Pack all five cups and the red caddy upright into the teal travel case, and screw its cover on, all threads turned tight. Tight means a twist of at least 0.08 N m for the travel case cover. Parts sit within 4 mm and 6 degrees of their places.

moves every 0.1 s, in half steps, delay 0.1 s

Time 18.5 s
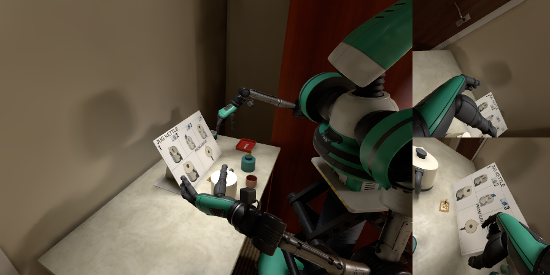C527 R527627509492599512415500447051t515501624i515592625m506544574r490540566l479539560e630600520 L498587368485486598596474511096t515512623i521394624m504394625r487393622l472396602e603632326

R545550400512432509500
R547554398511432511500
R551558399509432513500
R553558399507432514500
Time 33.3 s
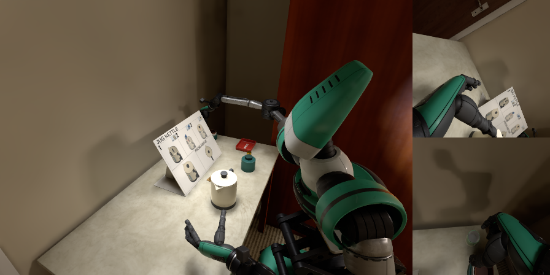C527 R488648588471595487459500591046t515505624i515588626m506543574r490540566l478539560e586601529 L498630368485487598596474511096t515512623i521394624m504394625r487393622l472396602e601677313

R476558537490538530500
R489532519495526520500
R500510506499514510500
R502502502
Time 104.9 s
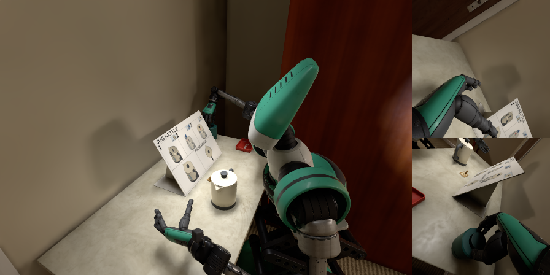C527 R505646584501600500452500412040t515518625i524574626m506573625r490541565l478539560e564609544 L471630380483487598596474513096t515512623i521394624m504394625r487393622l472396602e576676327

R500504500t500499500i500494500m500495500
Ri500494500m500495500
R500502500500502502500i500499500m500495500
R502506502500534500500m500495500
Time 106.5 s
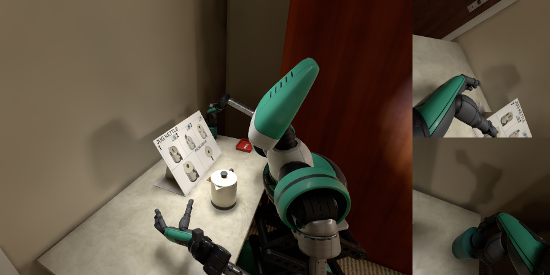C527 R506647584500600499444500583032t514521624i524568626m506567625r490541558l479540553e595630539 L471630380483487598596474513096t515512623i521394624m504394625r487393622l472396602e576676327

hold
R500504500500508498500r499501499l500501498
hold
hold
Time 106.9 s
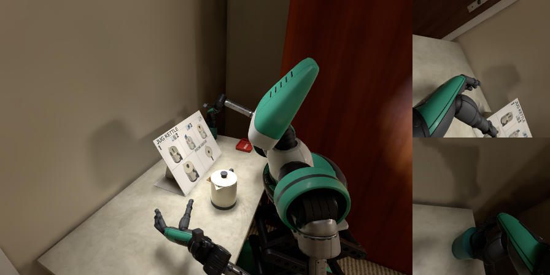C527 R506647584500600500456500590032t514520624i524568626m506567625r490542556l478542551e594629539 L471630379483487598596474513096t515512623i521394624m504394625r487393622l472396602e576676327

R500500500t504526493i498486496m499488495
Rt502511498i499494498m500495498
R500496498t500499500i500501500m500501500
R502492496500492500500t500499500
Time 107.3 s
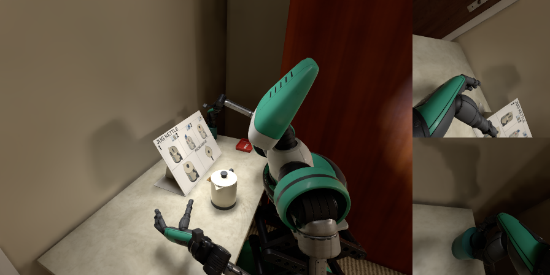C527 R506647584500600500456500590034t514519624i524569625m506567625r489543556l478542551e594629539 L471630380483487598596474513096t515512623i521394624m504394625r487393622l472396602e576676327

R500490496498458500500t500499500i500502500m500502500
R500488498498420500500t500498500i500502500m500502500
R500492500500398500500t500496500i500504500m500505500r500500501l500500501
R500498500500392502500t500492500i499510500m500512500r500500503l500499504
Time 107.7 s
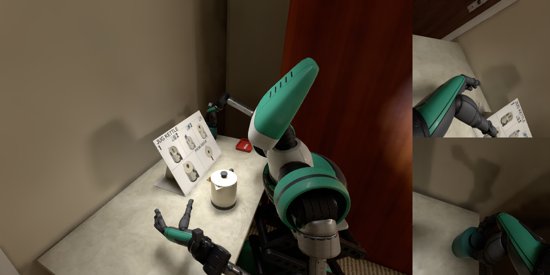C527 R506645584501600499420501561040t514517624i525573626m506571626r489542556l478542551e595632538 L471630380483487598596474513096t515512623i521394624m504394625r487393622l472396602e576676327

R500500500500392502500t501495500i499511499m500513499r500499504l500499503e480492509
R498498500500394502500t501498500i499506500m500507500r501497504l501498505
R498498498500394502500t501501500i500501500m500501500r501498504l501500503
R498500498498394502500t500501500i500498500m500498500r500498504l500501503
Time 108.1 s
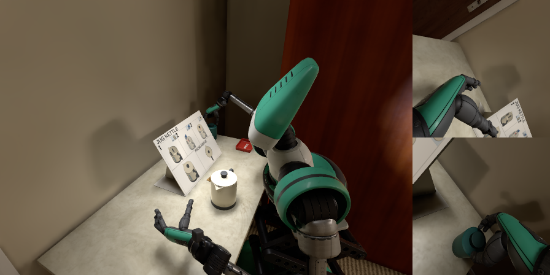C527 R506645584501600500402500480054t515513624i524582626m506582625r490540562l478540556e588628541 L471630380483487598596474513096t515512623i521394624m504394625r487393622l472396602e576676327

R500500498498394500500r500500502l500500502
R500500498500394500500r500500502
R500498498500394502500r500500502
R500498498500400502500r500500502l501500501
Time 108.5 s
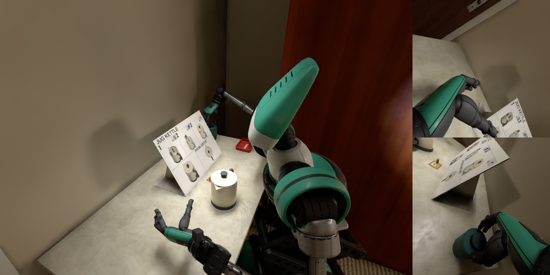C527 R506645583500600499442499418053t515513624i524580625m506581625r490539565l478540558e571614544 L471630380483487598596474513096t515512623i521394624m504394625r487393622l472396602e576676327

R500496500502436502500r500501501l501500501
hold
R504500502500496500500l500499501
hold
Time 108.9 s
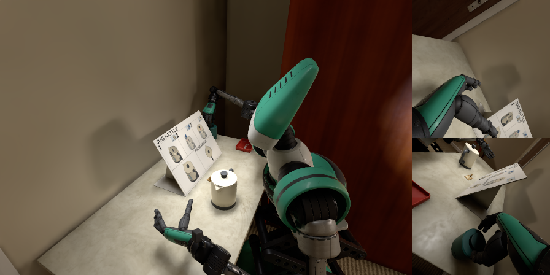C527 R506645583500600499460499409053t515513624i524580625m506581625r490540566l479540559e562607544 L471630380483487598596474513096t515512623i521394624m504394625r487393622l472396602e576676327

R500500500
hold
hold
hold
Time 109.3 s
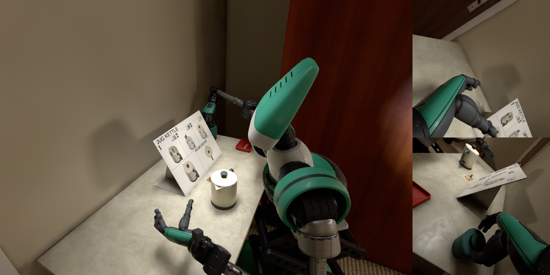C527 R505645583500600499460499409053t515513624i524580625m506581625r490540566l479539560e562607544 L471630380483487598596474513096t515512623i521394624m504394625r487393622l472396602e576676327

hold
hold
R500500500t500505500i500495500m500495500
R498502500502500498500
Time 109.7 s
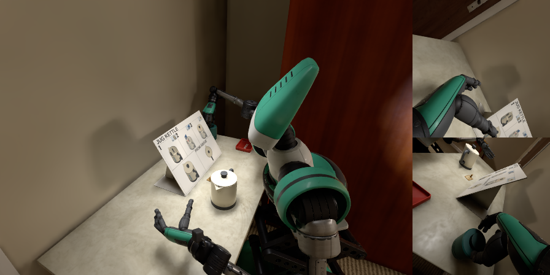C527 R505645583500600499459499409048t515515624i524578625m506578625r490540566l479539560e562607544 L471630380483487598596474513096t515512623i521394624m504394625r487393622l472396602e576676327

R496504500t500505500i500495500m500495500
R498506500t500504500i500495500m500495500
R500506500t500504500i500495500m500495500
R500504500t500499500i500495500m500495500
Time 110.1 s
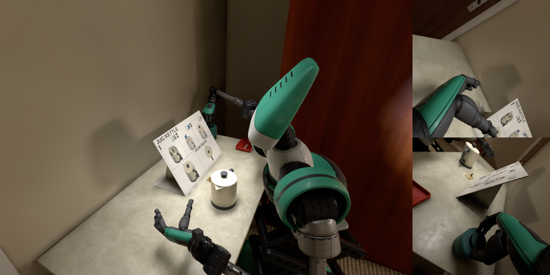C527 R505646583501600500460501409038t515519625i524572625m506572625r490540566l479539560e562607544 L471630380483487598596474513096t515512623i521394624m504394625r487393622l472396602e576676327

R500502500i500495500m500495500
R500502500i500495500m500495500
R500504500500522500500i500499500m500495500
R502506502500562500500t500506499i500498499m500498499
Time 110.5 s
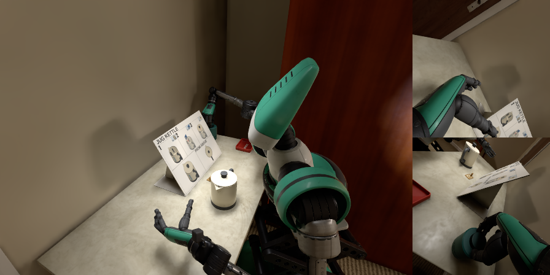C527 R505647583501600500450501413036t515516625i524568626m506567625r490540566l479539560e563608544 L471630379483487598596474513096t515512623i521394624m504394625r487393622l472396602e576676327

R502508504500594500500t501517497i499493498m500495498r500500498l500500498
R504506506500606500500t502527494i498488497m500490496r500500497l501500497
R504506504502608500500t503529492i498485496m499487495
R504506504502608500500i498484496m499485495r500500497l501501497
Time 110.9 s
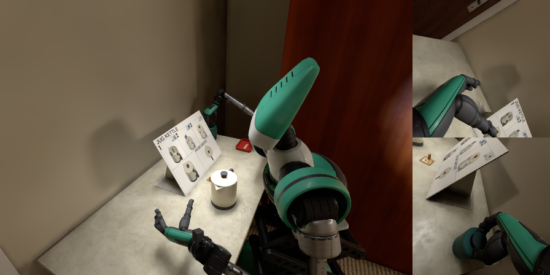C527 R505647584501600500408501460032t514520624i524568625m506568625r490540563l479539557e581627542 L471630379483487598596474513096t515512623i521394624m504394625r487393622l472396602e576676327

R504506504502608500500r500500497
R504506504500608500500l500500498
R506506502500608500500m500485494r500500497l500500498
R506506502500608498500
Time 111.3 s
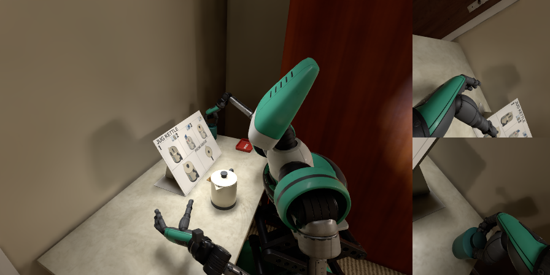C527 R505647584500600500406500535032t514521624i524568625m506568625r491540560l479540555e591637537 L471630379483487598596474513096t515512623i521394624m504394625r487393622l472396602e576676327

R506506500500606498500i498484495r500501497l500501498
R504506500500606498500
R504504500500584498500
R504504500500546498500t503527492r499501499l500501498
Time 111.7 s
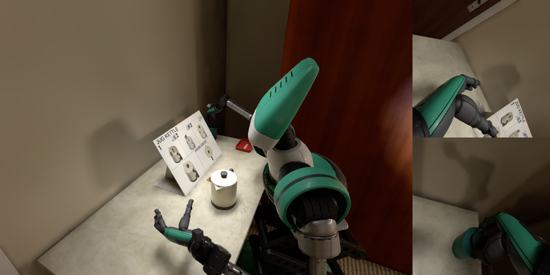C527 R506647584499600500451500587032t515521624i525568625m507567625r491541557l479541553e591636538 L471630379483487598596474513096t515512623i521394624m504394625r487393622l472396602e576676327

hold
hold
Rr500501499
R500500500500500500500t501514497i498492498m499492497
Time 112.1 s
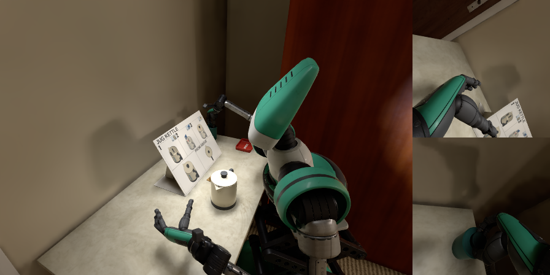C527 R506647584499600500456499590032t515521624i525568625m507567625r490542557l478541551e591635538 L471630380483487598596474513096t515512623i521394624m504394625r487393622l472396602e576676327

R502500500500500498500t499500500i500499500m500499500r500499500
R502498498t500499500i500501500m500501500r500499501
R502494496500498496500t500499500i500502500m500502500
R502492496498476496500t500499500i500502500m500502500
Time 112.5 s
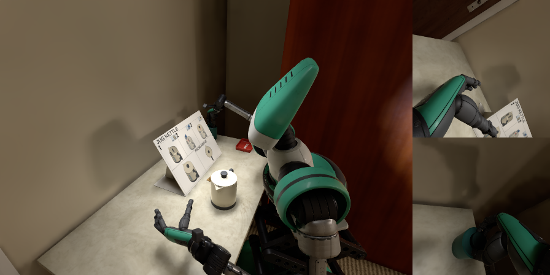C527 R506647584500600500456500590036t515518624i525570626m506569626r490541557l478541551e590635538 L471630380483487598596474513096t515512623i521394624m504394625r487393622l472396602e576676327

R500490498498438498500t500498500i500502500m500502500
R500490500498406500500t500493500i500509500m500510500r500500502l501498502
R498494500500394500500t500494500i499511499m500511499r500499506l500498505
R498498500498394502500t500497500m500509499l500499504
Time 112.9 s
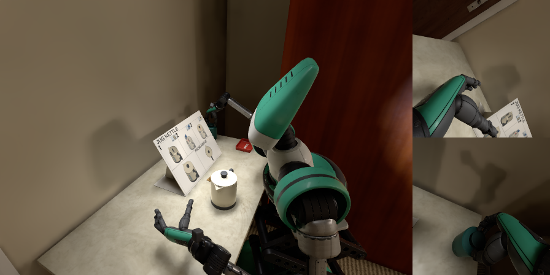C527 R506645584502600500410502544052t515513624i524580625m506580625r490541561l478539554e591637537 L471630380483487598596474513096t515512623i521394624m504394625r487393622l472396602e576676327

R496500500498394502500i499502500m500503500r500500503l500499503
R498498498498394502500r500500502l500500502
R498498498498392502500m500499500r500500502
R498498498498392502500i500499500m500499500l501500502
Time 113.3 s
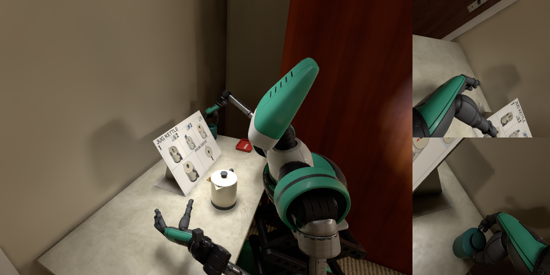C527 R505645583502600500405502470053t515513624i524581625m506581625r490540564l478539557e583631541 L471630380483487598596474513096t515512623i521394624m504394625r487393622l472396602e576676327

R498498498500394502500r500500502l501499502
R498500498500394500500r500500502l500500502
R500500498500394500500l500500502
R502496500500418500500
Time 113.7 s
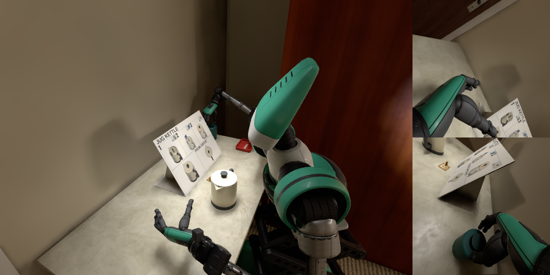C527 R505646583502600500443501418052t515513624i524580625m506581625r490540566l478539559e568612544 L471630380483487598596474513096t515512623i521394624m504394625r487393622l472396602e576676327

R502494500500458502500
hold
hold
hold
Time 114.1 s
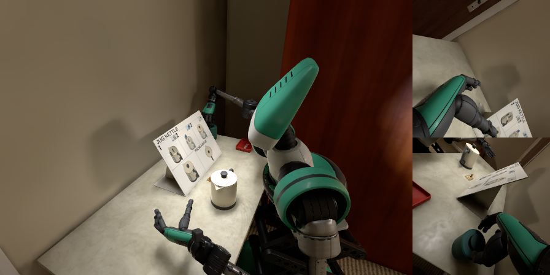C527 R505645583501600500460501408052t515513624i524580625m506581625r490540566l479539560e562606544 L471630380483487598596474513096t515512623i521394624m504394625r487393622l472396602e576676327

hold
R500500500t500503500i500497500m500497500
R500502502t500505500i500495500m500495500
R500504504500500502500i500495500m500495500
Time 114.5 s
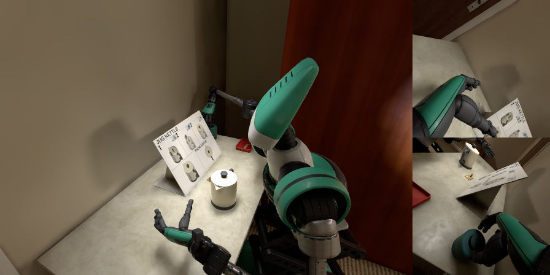C527 R505645583501600500459501409048t515515624i524578625m506578625r490540566l479539560e562606544 L471630380483487598596474513096t515512623i521394624m504394625r487393622l472396602e576676327

R500506504t500504500i500495500m500495500
R500506502t500504500i500495500m500495500
R500504500t500504500i500495500m500495500
R500502500t500499500i500495500m500495500
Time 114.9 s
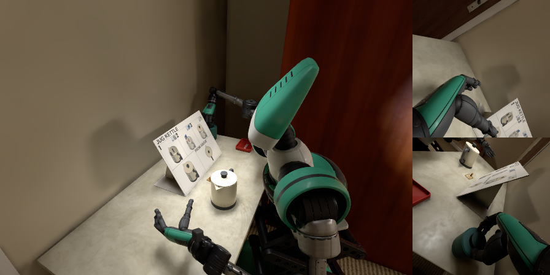C527 R505647584500600500459500409038t515519624i524572625m506572625r490540566l479539560e562606543 L471630380483487598596474513096t515512623i521394624m504394625r487393622l472396602e576676327

R500502500i500495500m500495500
R500504500500508500500i500499500m500495500
R502508500500542498500t501506499i500498499m500498499
R502510502500580500500t501518497i499493498m500495498r500500498l500501498
